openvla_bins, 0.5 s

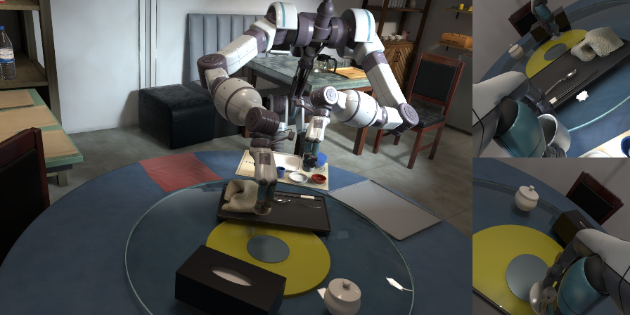R 83 140 1262, -10 90 43, 2 43 -90, 14, tips 22 34 153, 30 69 154, 6 67 155. L 281 8 1589, -10 90 42, 18 -40 90, 45, tips 22 -23 153, 30 -88 155, 5 -89 155. Base. Camera 794, 9 -90 -43

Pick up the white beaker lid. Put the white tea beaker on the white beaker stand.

128 128 128 128 128 128 0 128 128 128 128 128 128 128 128 128 116 129 170 128 128 128 65 128 128 128 128 128 128 128 128 128 128 128 128
